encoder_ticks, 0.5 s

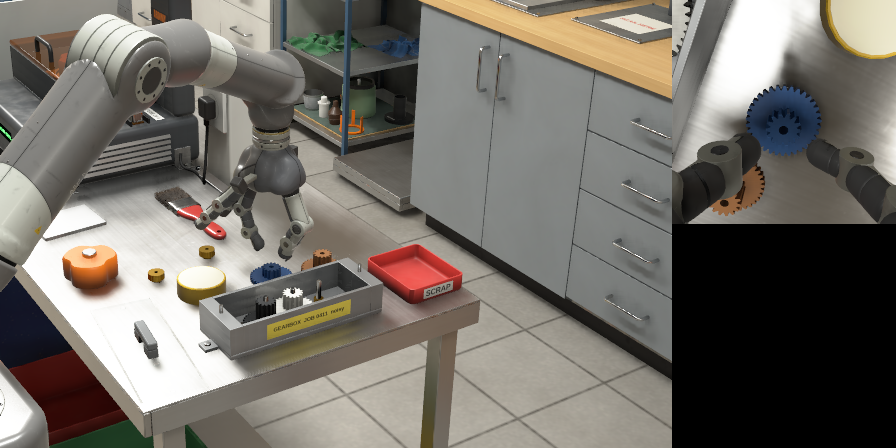R joints -10 44 17 73 -35 77 -104, 682 226 70, 0 0 -100, -34 94 0, 32, tips 0 -29 176, 30 124 157, 0 27 178, -30 125 157. Torso joints 742. Camera -233 -1142 919, 55 71 -44, 80 -60 2
1937,2548,2240,2881,1655,2920,870,32,0,-29,176,30,124,157,0,27,178,-30,125,157,742

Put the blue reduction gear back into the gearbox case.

1937,2557,2238,2895,1665,2888,899,32,0,-29,176,30,125,157,0,27,178,-30,125,156,742
